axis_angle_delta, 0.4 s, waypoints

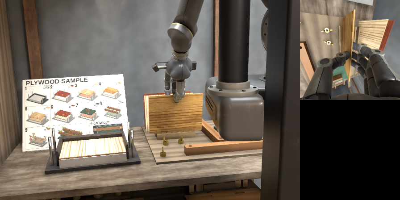R 603 244 1010, 40 8 -91, 89 18 41, 0, tips 0 -11 175, 30 9 177, 0 9 177, -30 9 177. Base. Camera -628 272 1265, 98 6 -21, 5 -100 -3

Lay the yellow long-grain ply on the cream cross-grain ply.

position: -3.2 -0.6 8.7; rotation: 0.29 -0.95 0.08 0.7; thumb: 0.0 2.3 -1.3; index: 0.0 -1.2 -0.5; middle: 0.0 -1.2 -0.5; ring: 0.0 -1.2 -0.5
base: 0.0 0.0 0.0
